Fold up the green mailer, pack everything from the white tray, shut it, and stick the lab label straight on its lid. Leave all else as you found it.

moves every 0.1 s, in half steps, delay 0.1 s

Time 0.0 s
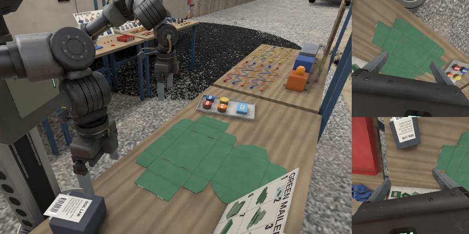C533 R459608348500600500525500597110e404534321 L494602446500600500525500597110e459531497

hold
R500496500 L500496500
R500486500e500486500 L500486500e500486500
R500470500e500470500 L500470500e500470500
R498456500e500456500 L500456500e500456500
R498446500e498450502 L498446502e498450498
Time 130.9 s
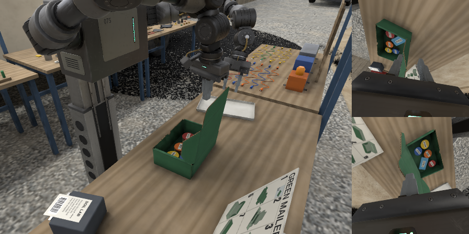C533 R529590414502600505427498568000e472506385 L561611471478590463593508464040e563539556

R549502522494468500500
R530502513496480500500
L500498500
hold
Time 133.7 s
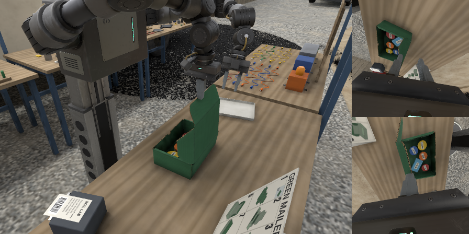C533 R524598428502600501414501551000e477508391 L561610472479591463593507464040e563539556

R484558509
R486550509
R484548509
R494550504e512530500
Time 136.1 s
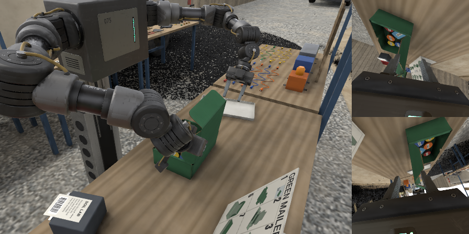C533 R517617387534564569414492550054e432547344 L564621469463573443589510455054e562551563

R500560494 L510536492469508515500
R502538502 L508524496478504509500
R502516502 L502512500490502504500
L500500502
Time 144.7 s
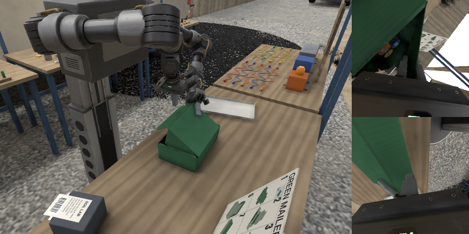C533 R504631474511597520413500550000e492534406 L528641464503530405544414475016e541594586

L498500498
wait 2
R504514510 L498500502496506500500
R509528520500498500500 L498500504492512502500
R513540522500496500500 L498500508490516502500
R517540515 L500500510488516504500
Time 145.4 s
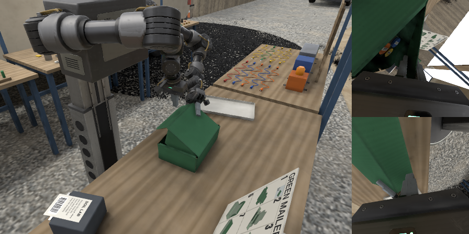C533 R505633476511597520413500550000e493537408 L528641465500527404543413475016e541594587

R520540503 L500500510488518504500
R524536493 L500500510490516504500
R526532487 L498498508490516502500
R525528485 L498498508490516502500
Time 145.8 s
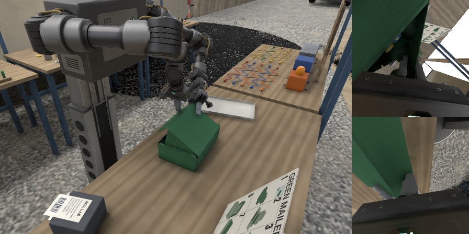C533 R508641477510597520412500548000e494543410 L528641466488521403543413476016e542593587

R518518489
hold
L500498500
hold
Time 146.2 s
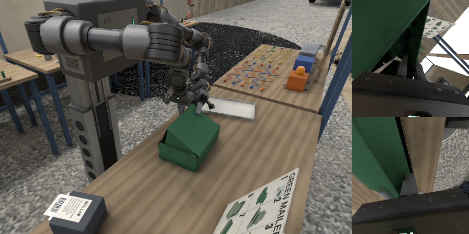C533 R512644475511597520412500548000e494546409 L527641467481516403542412477016e542592587

hold
R502510500 L498506500496500494500
R506518502 L496512502494502490500
R504524504 L494516502491502486500
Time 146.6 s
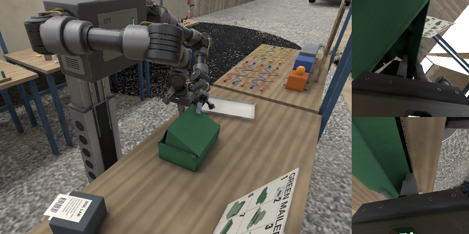C533 R512645475511597520412500548000e494547409 L527641468481515403540411478016e542592587

R502522506e502512510 L494516502491500486500
R496522506 L492516502491500486500
R492516506 L494516502493500486500
R482496505498500500500 L494512502496500490500
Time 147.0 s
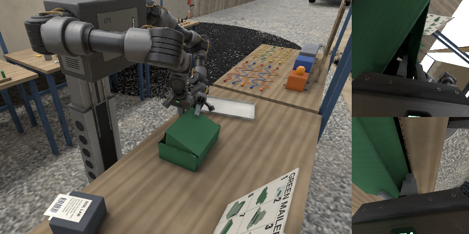C533 R512650476511597520412500548000e494549411 L526644468482512402531407483016e540595586

R474470499494500502500
R477442479488500504500
R484432459484500509500
R500438440482500511500
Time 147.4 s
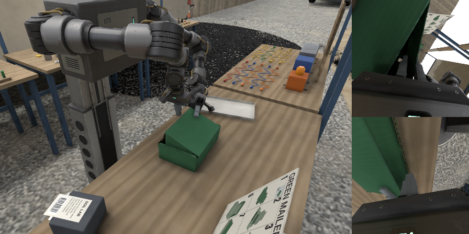C533 R508643474509598515413500549000e494546412 L526645468482511402528405484016e540596586

R511458430482500511500e492444488
R527484423484500509500e491464482
R533506425488500506500e493488482
R526526445492500504500
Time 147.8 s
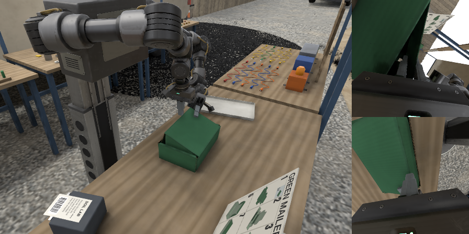C533 R511636461503600505413500549000e493535409 L526645468482511402529405484016e540596586

R515536465 L500500502500500500512
R506528488 L508498512
L519494529
R502502500 L534490551
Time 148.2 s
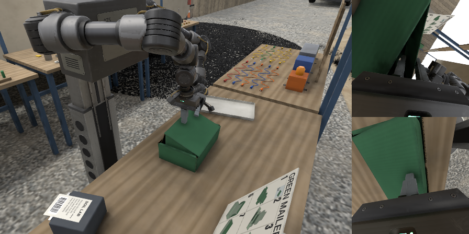C533 R513641455501600502413500549000e492538407 L527645470482511402529406484028e539596587

L540490565502498502500
L540488563512496506500
R498504502 L534488549526494511504
R496518504500500500500 L525486533534494513500e515432531
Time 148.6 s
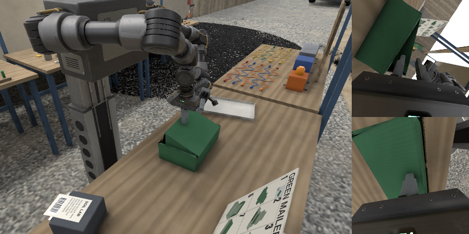C533 R514641455501600502413500549000e493538407 L534643481483516403531407480032e539589595

R492532506 L517486521539492515500
R492542506 L515486515539492515500
R494542504 L513486514539492515500
R496538504 L510486512539492515500
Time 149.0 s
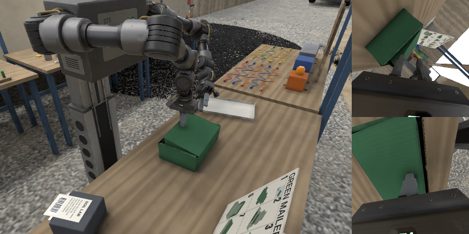C533 R512647456501600502413500549000e493542408 L537641485486538409541419459032e541577600

R498532502 L510486512539492515500
R498526502e500534498 L508488512541494515500
R498520500e498536492 L508488512541494515500
R490494496 L508486512540496513500
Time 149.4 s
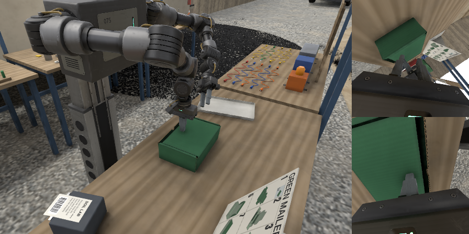C533 R512653456501600502413500549000e493548408 L539638488486560421551436442032e544569600

R480464489 L510486510540498511500
R467438477 L510486508542502506500
R459432464502500498514 L510488506542504504500
R454448434508500494507 L510492502542510498500
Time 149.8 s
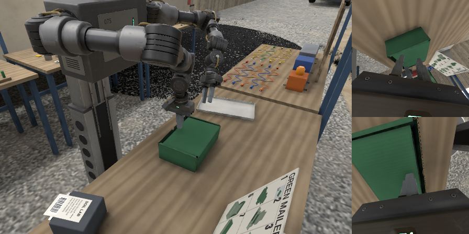C533 R508646454501600502413500549000e492546404 L541636490482578439555457429032e550563593

R451474410512502492500e442476380 L510494498540516493500e545458412
R450492392514502491500 L512498492536524489500
R452498388514502489506 L510500488529528485500
R452502388514500489500 L510504488523532483500
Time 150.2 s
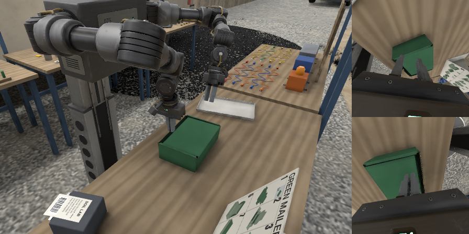C533 R498641437507599509413502549004e482540383 L544635490481591462545473415032e558555578

R452500392512500490500 L507506486519534481500
R452500392512502490500e364510385 L509508486515536479500
R454500392512502490507e352508397 L507508482511536480500e510482434
R450502390512500488500e338510408 L509508482509536480500e508484440
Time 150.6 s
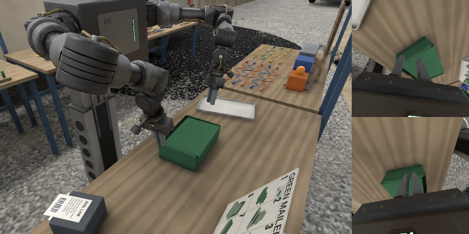C533 R489641415515597517414504550017e458543358 L546636487487596477521480404032e562552563

R446500392511498486504e329514422 L509508480509536480500
R434504398509498482500e320518439 L507512482509536480500
R429504407505496476503e310520455 L509510482507536480500
R419504417501492470500 L509506482507536480500
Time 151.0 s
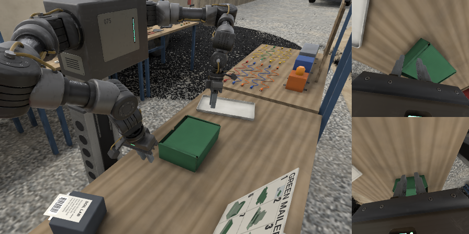C533 R476641393527593524414512549024e417546341 L548638483496599485491485401032e564549549

R411504425497490468500e284540498 L509508482507536478500
R406506435495488464500e285538522 L507508482507536478500
R400506444491488462507 L509508480507536480500
R400506450489488460500 L509508480507536480500
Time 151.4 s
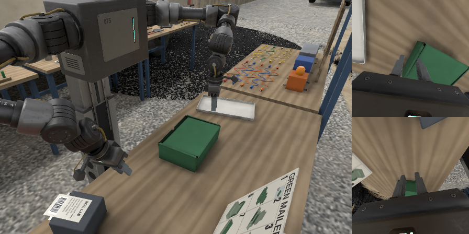C533 R461642381543587525415530543031e386551341 L549639479506599489469492405032e564548541

R402506456489486460500 L511508482507534480500
R402506458489486460500 L508504488505522486500
R402504458489486460506
R400504456489486460500e420472553 L500500500500502500500
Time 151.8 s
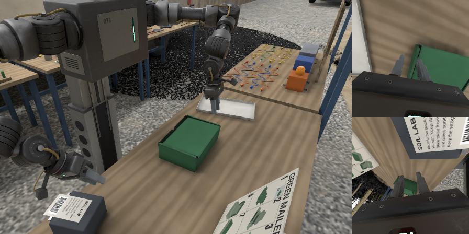C533 R442644372562575523423554533037e353551354 L551641476515598492451500413032e563548533

R402504456490486458500e453470532
R402504458491486460500e488474512
R402506458489488460508e512488494
R413504461491488464500e525504481
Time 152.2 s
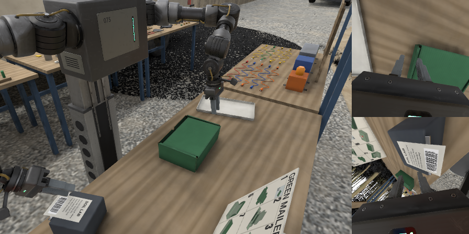C533 R420644363579556525440577520045e342545361 L551641477515599491451500413032e563548533

R423504469493490470500e535524477
R435504472493492474500e549546468
R445504478493494478500
R457502482495494482500
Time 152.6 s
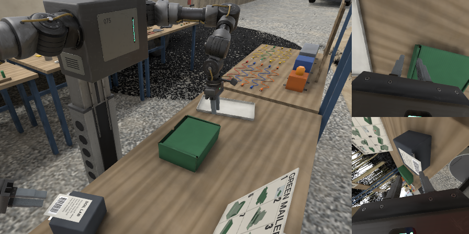C533 R407645357586544527452587513045e347549357 L551641476515599491451500413032e563548533

R470500489497494484500e557582476
R486500499
R498500502502500494500
L500500502
